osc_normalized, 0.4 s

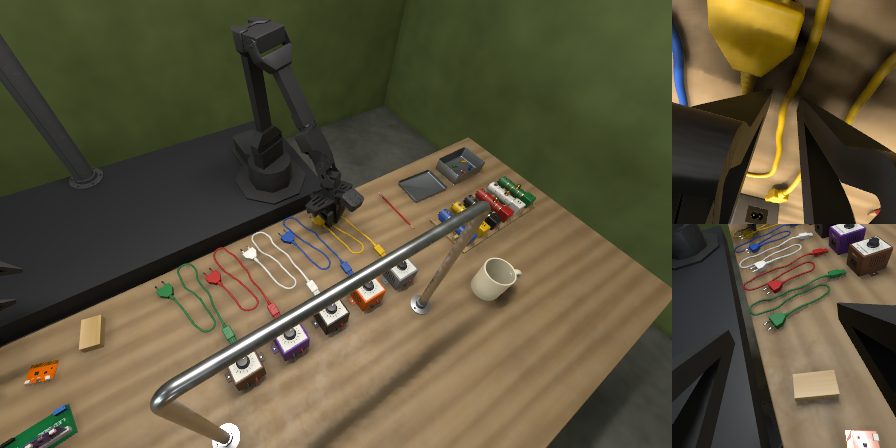R 246 -118 216, 20 88 -43, 98 -18 8, 66. L 295 551 17, 28 4 -96, -21 98 -2, 17. Camera 763 170 782, -47 40 -79, 56 82 8

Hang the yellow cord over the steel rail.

[0.000, 0.000, 0.000, 0.000, 0.000, 0.000, -1.00, -0.001, -0.004, -0.003, -0.002, -0.001, -0.007, 1.00]
